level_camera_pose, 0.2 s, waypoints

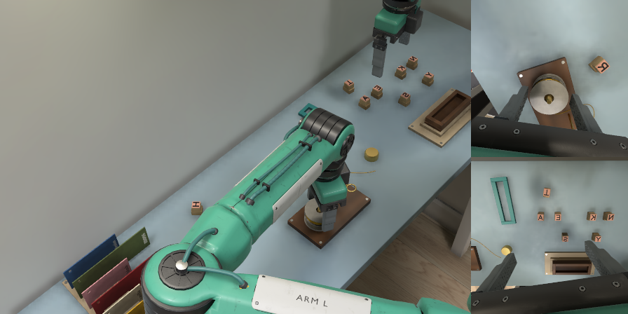R 265 829 978, 0 100 0, 59 0 81, 110. L 96 941 675, -1 100 0, -27 0 96, 67. Camera 1785, -5 76 65, 100 7 0
R566707495500600500559500581110 L524735419499600500473500596067

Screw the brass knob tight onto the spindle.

R565709491500600500555500583070 L524731419499600500473500596067
